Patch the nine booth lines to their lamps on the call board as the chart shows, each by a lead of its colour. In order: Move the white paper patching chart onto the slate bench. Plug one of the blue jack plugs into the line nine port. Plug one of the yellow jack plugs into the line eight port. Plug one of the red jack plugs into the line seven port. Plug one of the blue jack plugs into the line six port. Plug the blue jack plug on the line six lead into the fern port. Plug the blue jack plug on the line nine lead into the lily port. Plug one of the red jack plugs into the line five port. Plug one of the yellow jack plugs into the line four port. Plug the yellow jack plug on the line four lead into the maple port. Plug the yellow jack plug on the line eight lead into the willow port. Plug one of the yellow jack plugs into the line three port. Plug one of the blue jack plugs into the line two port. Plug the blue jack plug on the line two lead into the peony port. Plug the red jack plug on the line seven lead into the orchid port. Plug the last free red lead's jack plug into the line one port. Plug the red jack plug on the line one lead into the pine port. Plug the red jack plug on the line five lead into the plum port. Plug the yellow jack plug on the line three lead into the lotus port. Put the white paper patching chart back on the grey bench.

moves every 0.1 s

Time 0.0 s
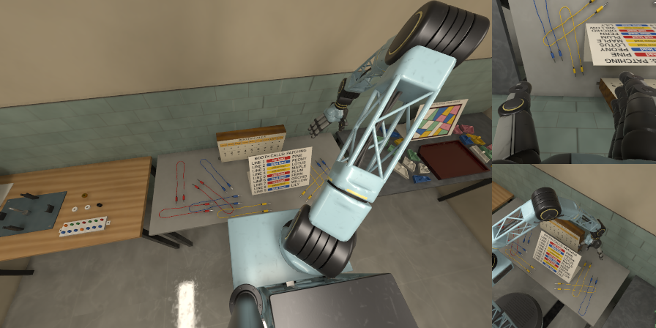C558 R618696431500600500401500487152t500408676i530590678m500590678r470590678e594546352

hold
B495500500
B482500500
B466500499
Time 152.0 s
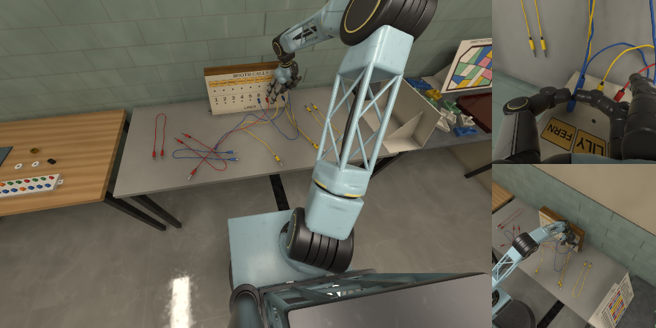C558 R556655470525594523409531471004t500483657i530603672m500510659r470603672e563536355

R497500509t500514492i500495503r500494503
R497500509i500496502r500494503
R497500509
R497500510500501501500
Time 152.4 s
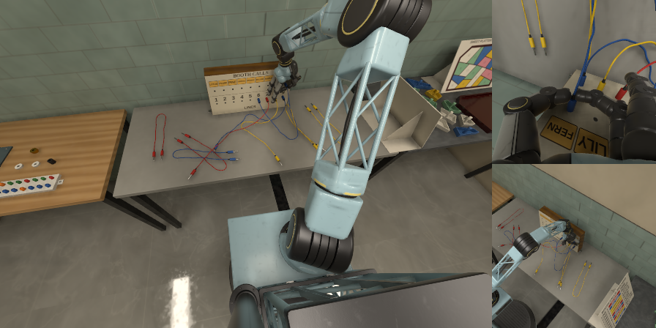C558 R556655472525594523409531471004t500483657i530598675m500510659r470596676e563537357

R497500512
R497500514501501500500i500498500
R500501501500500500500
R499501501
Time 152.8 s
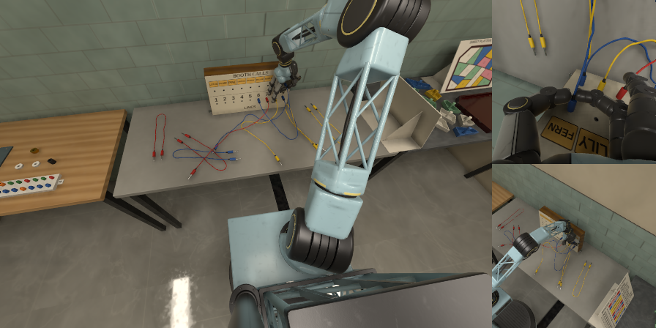C558 R556655472524594524409531472004t500484657i530595676m500510659r470595676e563537356

hold
hold
hold
hold
R499501502t500513493i500499501m500478487
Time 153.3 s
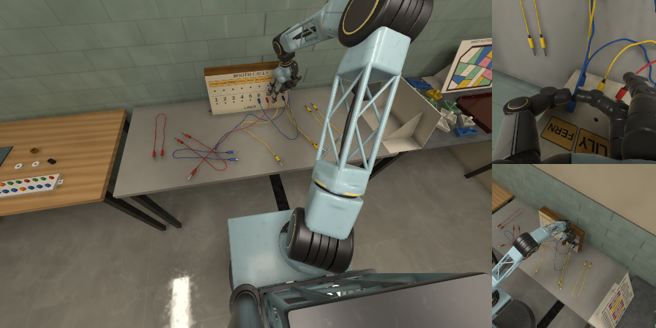C558 R556655471524594523409530472003t500484657i530595676m500510659r470595676e563537356

R499501501t500509495i500506498m500485491r500506497
Rt500499500i500516492m500500498r500517491
Rt500492501i500525484m500511501r500523486
Rt500491501i500521485m500514501
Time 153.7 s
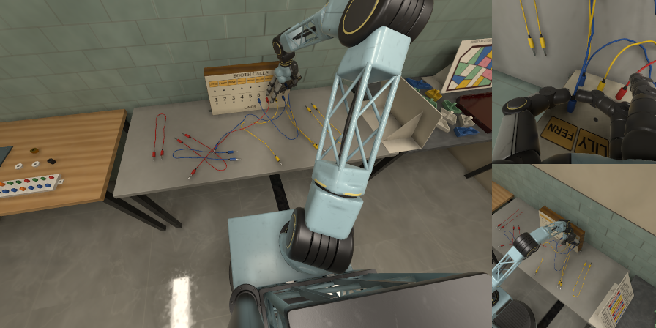C558 R556655471524594523409530472008t500481657i530609669m500513658r470609669e564537356

R499500500t500491501i500514489m500514502r500513490
R497493495i500508493m500507501r500510492
R492486487499501500500t500498501m500502501
R480484475498503502500m500499500
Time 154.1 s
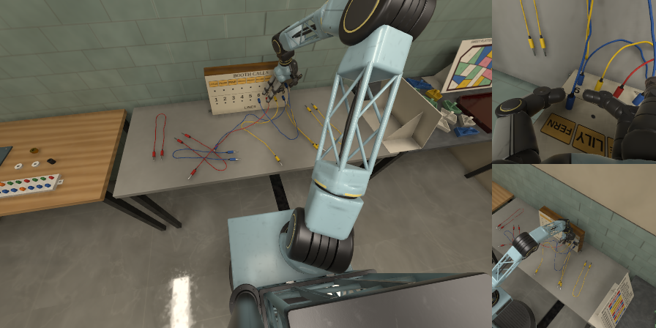C558 R554652469524594522409530472028t500473658i530624657m500525660r470624658e563535354

R468489464498505503500t500501500
R458498456497507504500
R452506454496508504500
R450512455496508505500
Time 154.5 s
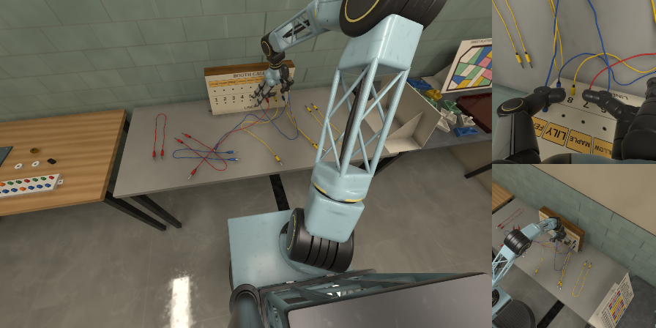C558 R538651453521596517405524480027t500474658i530625657m500524660r470625657e557527347

R450513455496508504500
R449513455496508504500e485493493
R448514455496508504500
R449514455497508505500
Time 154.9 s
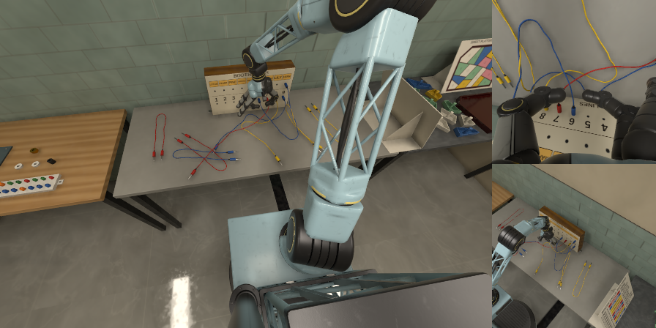C558 R517657434517598511402518490026t500474658i530625657m500524660r470625657e549523342

R449514455497507504500
R449514455497507504500
R450514456498507504500
R450513455498508504500
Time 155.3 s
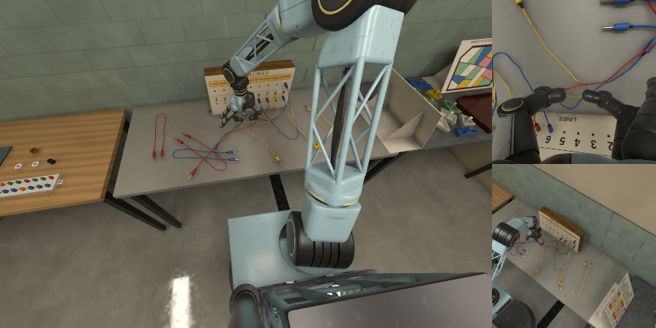C558 R495663415513599507401513500026t500474658i530625657m500524660r470625657e540521339

R450514455498508504500
R450515456498508504500
R450514456498508505500
R450513455498508505500
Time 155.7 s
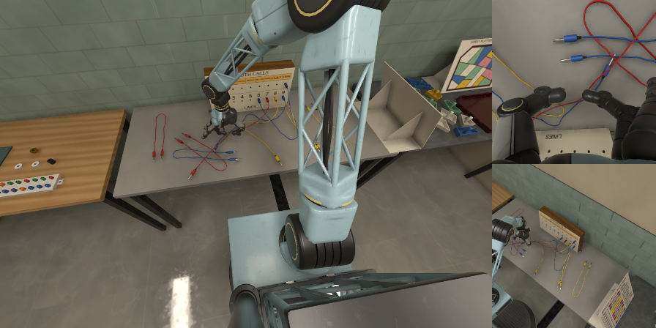C558 R474669397508600504401508512026t500474658i530625657m500524660r470625657e530520338

R450513455499508505500
R450513455499508505500e476503498
R449513456499508505500e476505499
R450513456498508505500e473505498
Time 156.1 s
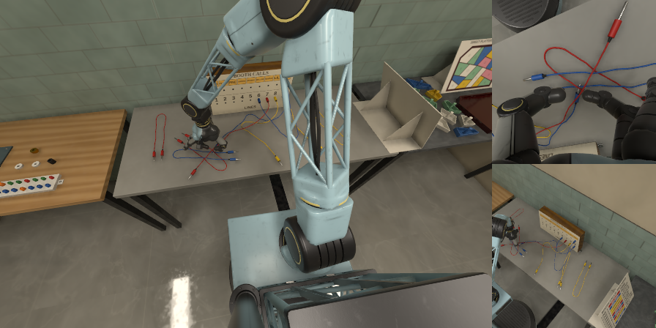C558 R453674378502600502403502524026t500474658i530625657m500524660r470625657e519521336

R451513457499508505500e471505495
R457515462499507505500e472506496
R466517470500505504500e475508499
R479517482500503503500e481508502
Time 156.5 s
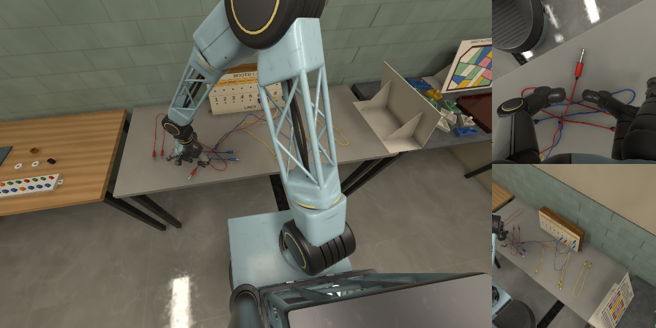C558 R435681363497600501406497533026t500474658i530625657m500524660r470625657e507524335

R489514490500502502500e488506503
R497509497e494504503
R500504499e498502502
R500501500
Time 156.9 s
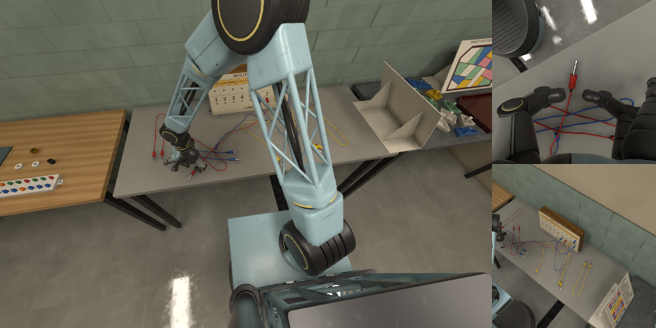C558 R432685360495600501407495535026t500474658i530625657m500524660r470625657e503526335

hold
hold
hold
R500505498
R499511496500499500500
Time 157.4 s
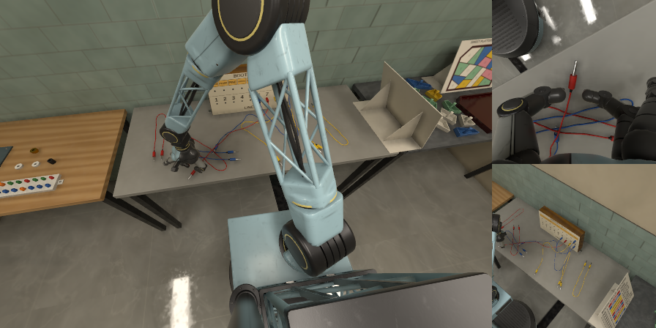C558 R431686360495600501406495535026t500474658i530625657m500524660r470625657e502526336

R499517495
R499518497
R500515499
R500510500
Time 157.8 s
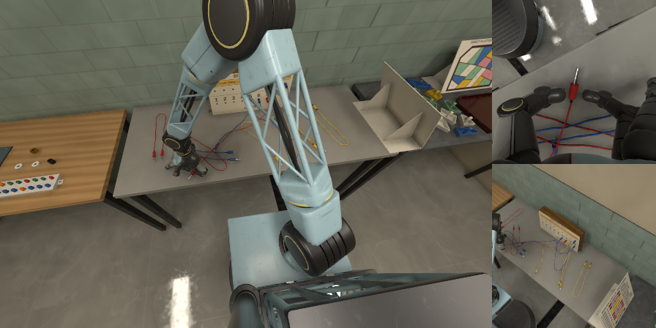C558 R431693359495600501406495534026t500474658i530625657m500524660r470625657e498530338

R500505499
R500503499
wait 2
R500502500t500502501m500497500
R499502499t500504501m500495500
